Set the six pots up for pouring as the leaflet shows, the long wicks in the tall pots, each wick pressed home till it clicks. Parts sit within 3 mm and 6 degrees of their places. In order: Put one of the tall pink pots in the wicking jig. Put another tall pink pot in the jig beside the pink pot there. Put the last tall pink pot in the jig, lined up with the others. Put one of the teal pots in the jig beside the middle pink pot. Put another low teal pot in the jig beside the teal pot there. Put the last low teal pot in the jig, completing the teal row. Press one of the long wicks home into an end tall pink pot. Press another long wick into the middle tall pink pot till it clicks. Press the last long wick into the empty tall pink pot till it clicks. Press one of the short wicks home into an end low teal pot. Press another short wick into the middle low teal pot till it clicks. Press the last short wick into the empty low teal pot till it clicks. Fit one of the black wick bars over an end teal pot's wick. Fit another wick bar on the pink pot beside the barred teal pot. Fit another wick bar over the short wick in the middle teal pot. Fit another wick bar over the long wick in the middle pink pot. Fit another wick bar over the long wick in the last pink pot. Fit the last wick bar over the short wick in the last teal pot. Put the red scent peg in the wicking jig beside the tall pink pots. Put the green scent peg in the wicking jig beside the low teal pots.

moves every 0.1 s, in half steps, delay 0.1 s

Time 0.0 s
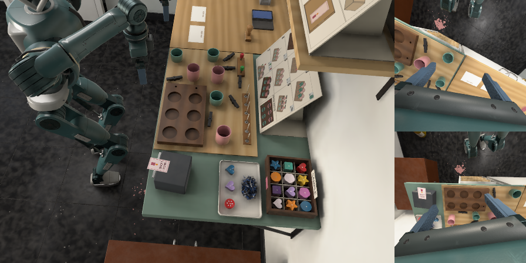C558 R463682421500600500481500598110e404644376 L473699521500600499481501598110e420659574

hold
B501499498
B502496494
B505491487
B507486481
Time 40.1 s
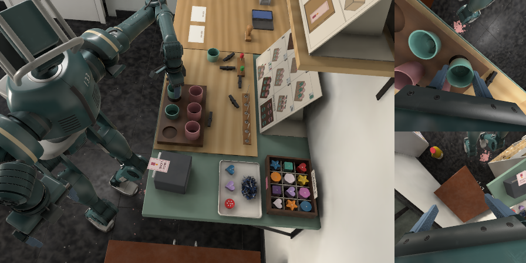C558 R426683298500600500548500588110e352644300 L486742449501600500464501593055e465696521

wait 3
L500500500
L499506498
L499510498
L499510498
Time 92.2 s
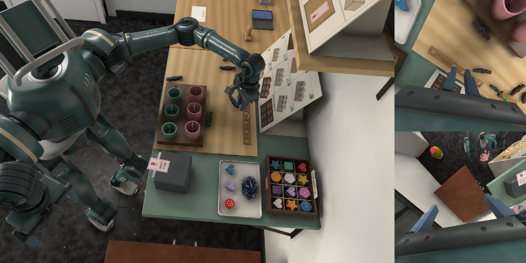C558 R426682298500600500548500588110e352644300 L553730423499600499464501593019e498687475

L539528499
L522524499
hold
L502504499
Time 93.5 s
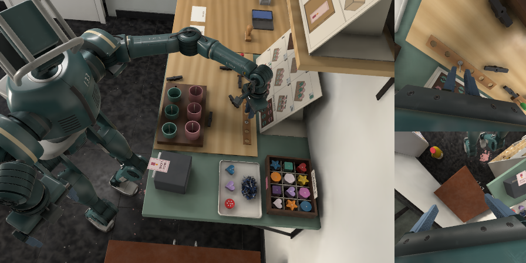C558 R426682298500600500548500588110e352644300 L560742422500600499463501593019e500692468

L500508500
hold
hold
L500500500500500500481
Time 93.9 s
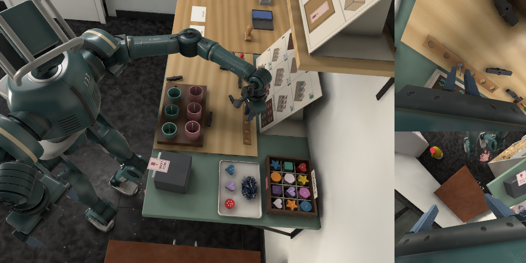C558 R426682298500600500548500588110e352644300 L560745422500600499463501593019e500694468

hold
hold
hold
hold
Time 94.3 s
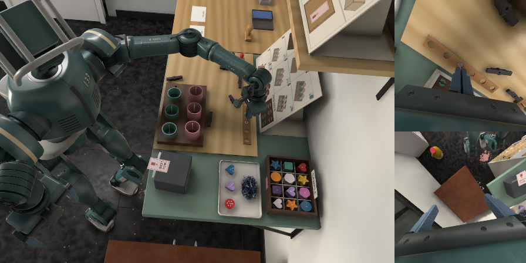C558 R426682298500600500548500588110e352644300 L560745422500600499463501593002e500694468

hold
L498494501
L496480502
L481466506
L454458515
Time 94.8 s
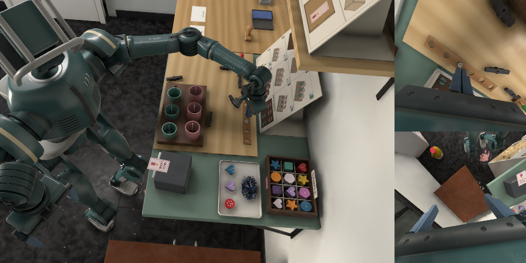C558 R426683298500600500548500588110e352644300 L560743422500600499464501593001e500693468

L432454525
L421452530e475478578
L417454529
L413456531
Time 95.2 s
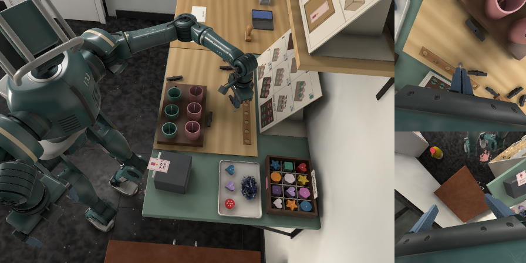C558 R426682298500600500548500588110e352644300 L544732428501600499464501593001e496689483

L411458532
L409460532
L409464532
L409468532
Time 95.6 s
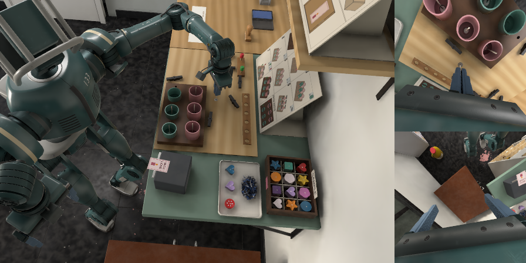C558 R426683298500600500548500588110e352644300 L527724434501600499464502593001e489687497

L408472533
L406478534
L406486534
L405500532
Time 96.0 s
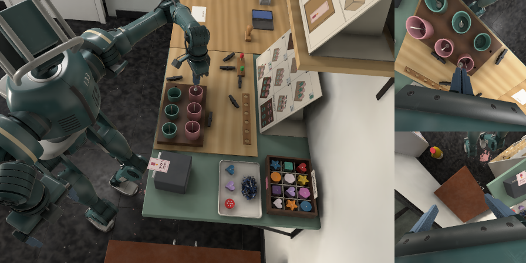C558 R426682298500600500548500588110e352644300 L504718442501600499464501593001e481688508

L415520530500500500500
L431542523
L452558516501500502500
L477566508
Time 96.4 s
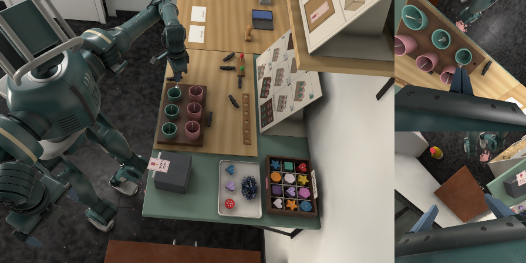C558 R426682298500600500548500588110e352644300 L487724448502600499464502593001e471692517

L494558502
L500538500
L500520500
L500508500
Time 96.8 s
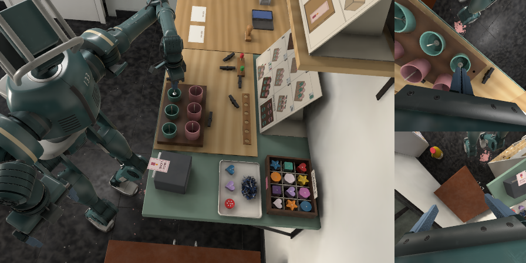C558 R426682298500600500548500588110e352644300 L486735448501600500464501593001e467694520

hold
hold
L497512499
L497524499
L497528499
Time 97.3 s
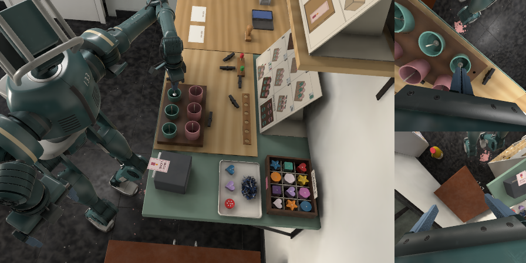C558 R426682298500600500548500588110e352644300 L486736448501600499464501593001e467695520

L500522500
L500520500
L500516500
L500516500
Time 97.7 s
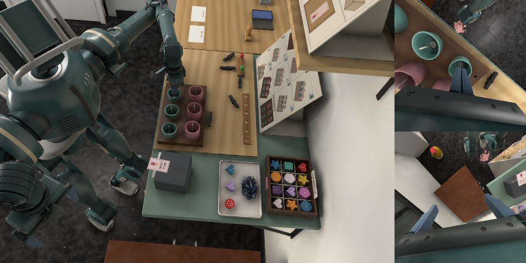C558 R426682298500600500548500588110e352644300 L486741448501600499464501593001e466695521

L500522500
hold
hold
hold
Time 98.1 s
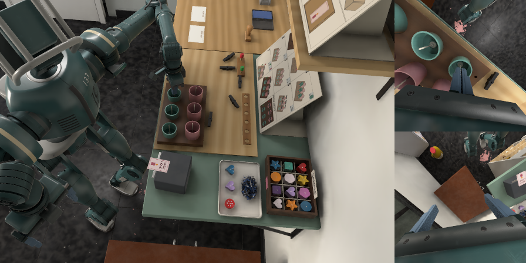C558 R426683298500600500548500588110e352644300 L486742448502600499463501593001e466695521

L500512500
L498502501501500502515
hold
L500500500
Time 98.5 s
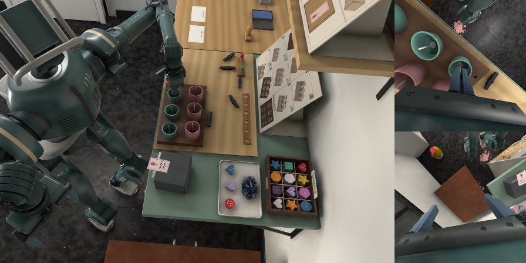C558 R426683298500600500548500588110e352644300 L486742448501600500463500593008e466695521

hold
L500496500
L500486500
L500472500500500500514
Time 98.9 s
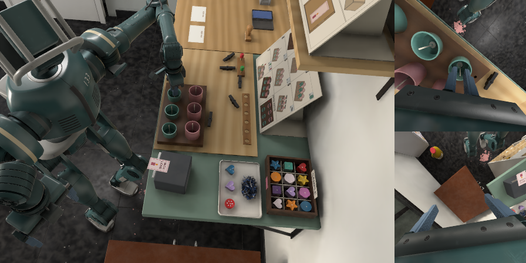C558 R426682298500600500548500588110e352644300 L485741448501600500463500593016e466695521

L499460509500502500500
L501458522500504500500
L500478550500504500500
Re498500501 L497504575500506500500e421524545
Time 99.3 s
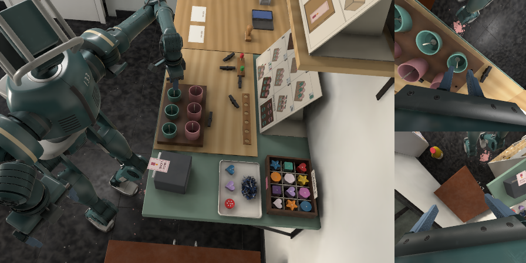C558 R426682298500600500548500588110e352644300 L486733452501600500465501594030e465695521

L497526589500510500500e403534544
L499540588500510500500
L497544575501508502500
L497540560503508501500
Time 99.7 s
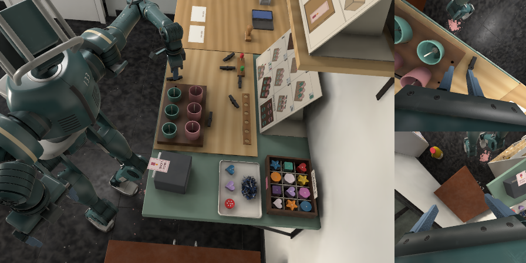C558 R426682298500600500548500588110e352644300 L485739470501600499471501596030e445701531

L499532538
L498522520502502499500
L499512509
hold
